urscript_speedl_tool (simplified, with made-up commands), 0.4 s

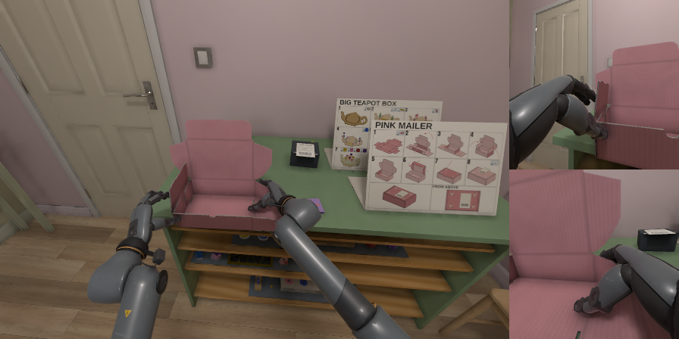R 4 496 545, -68 66 33, 18 -28 94, 72, tips 25 4 124, 28 94 124, 6 91 124, -16 86 121. L -242 437 434, 37 48 80, 46 65 -60, 58, tips 16 -13 127, 27 -85 127, 6 -89 125, -17 -92 121. Base. Camera 1321, 0 57 82, 100 0 0

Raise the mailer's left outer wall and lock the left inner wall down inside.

right: speedl(in_tool([0.000, 0.001, -0.001, -0.01, -0.01, 0.02]), a=5)
right: rq_move(57)
right: set_thumb([0.000, -0.003, -0.001])
right: set_index([0.000, 0.003, -0.001])
right: set_middle([0.000, 0.003, 0.000])
right: set_ring([0.000, 0.000, 0.000])
left: speedl(in_tool([0.005, -0.006, 0.005, 0.01, 0.00, 0.00]), a=5)
left: rq_move(92)
left: set_thumb([-0.001, 0.042, -0.005])
left: set_index([0.002, -0.009, -0.004])
left: set_middle([0.000, 0.005, 0.000])
left: set_ring([0.002, 0.017, 0.000])
set_base([0.000, 0.000, 0.000])
